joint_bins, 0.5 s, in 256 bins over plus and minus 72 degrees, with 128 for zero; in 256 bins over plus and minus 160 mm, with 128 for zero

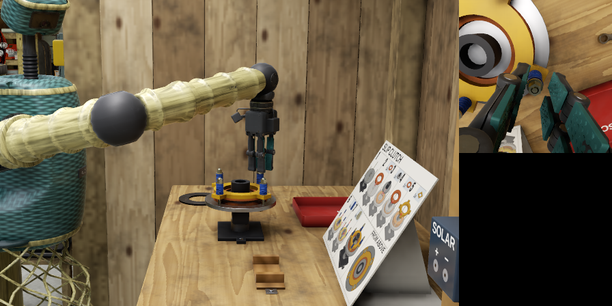R joints 107 37 88 97 -76 -96 -90, 754 -109 178, 0 0 -100, 48 87 0, 25. Torso joints 497. Base. Camera 881 -1688 512, -13 97 -19, 99 14 1

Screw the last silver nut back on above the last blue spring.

124 128 133 128 126 125 55 57 128 128 128 128
